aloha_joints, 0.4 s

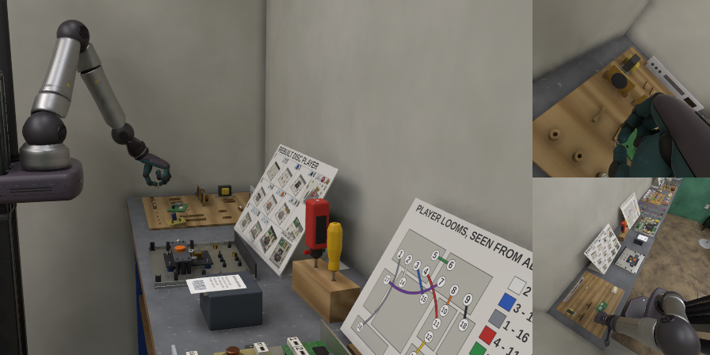R joints -67 38 -23 123 50 -16 -10, 406 282 889, 5 1 -100, 98 18 5, 0, tips 17 35 106, 19 53 108, 6 44 66, -10 42 59, -22 40 53. Torso joints 719. Base. Camera 225 -1802 1368, 26 94 -21, 96 -26 1
[-1.168, 0.671, -0.394, 2.146, 0.875, -0.273, -0.172, 0.00, 0.017, 0.035, 0.106, 0.019, 0.053, 0.108, 0.006, 0.044, 0.066, -0.010, 0.042, 0.059, -0.022, 0.040, 0.053, 0.719, 0.000, 0.000, 0.000]

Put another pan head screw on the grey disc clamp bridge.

[-0.573, 0.529, -0.169, 2.211, 0.350, -0.284, -0.087, 0.00, 0.018, 0.037, 0.105, 0.020, 0.051, 0.107, 0.006, 0.044, 0.067, -0.010, 0.042, 0.059, -0.021, 0.040, 0.054, 0.719, 0.000, 0.000, 0.000]
